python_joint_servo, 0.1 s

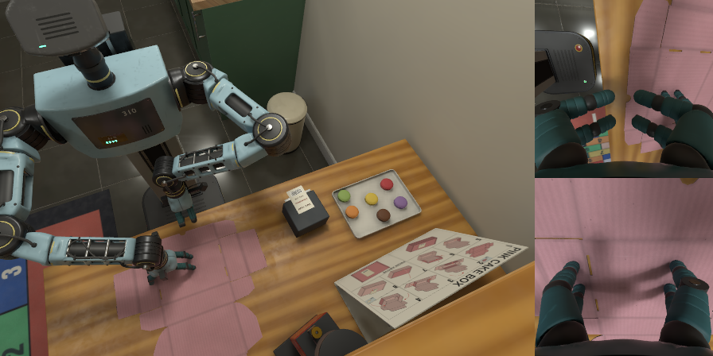R joints 82 19 -104 90 81 -73 -16, 452 -33 803, 2 0 -100, 2 100 0, 112, tips 18 -66 131, 19 68 130, -19 67 131, -19 -66 131. L joints 92 33 -110 136 66 -79 -73, 320 73 865, 21 0 -98, 98 0 21, 20, tips 19 18 109, 19 -18 109, -19 -18 109, -19 18 109. Torso joints 673. Base. Camera 731 173 1795, -43 18 -89, 37 93 2
right.servo_j([1.426, 0.339, -1.819, 1.569, 1.409, -1.272, -0.274])
right.gripper.move(0.112)
right.move_thumb(0.018, -0.066, 0.131)
right.move_index(0.019, 0.068, 0.130)
right.move_middle(-0.019, 0.067, 0.131)
right.move_ring(-0.019, -0.066, 0.131)
left.servo_j([1.610, 0.578, -1.915, 2.368, 1.150, -1.379, -1.282])
left.gripper.move(0.020)
left.move_thumb(0.019, 0.018, 0.109)
left.move_index(0.019, -0.018, 0.109)
left.move_middle(-0.019, -0.018, 0.109)
left.move_ring(-0.019, 0.018, 0.109)
torso.move(0.673)
base.move(0.000, 0.000, 0.000)

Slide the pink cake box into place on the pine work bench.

right.servo_j([1.435, 0.363, -1.811, 1.593, 1.425, -1.285, -0.304])
right.move_thumb(0.019, -0.066, 0.131)
right.move_index(0.019, 0.064, 0.132)
right.move_middle(-0.019, 0.064, 0.132)
left.servo_j([1.612, 0.577, -1.912, 2.366, 1.154, -1.380, -1.283])
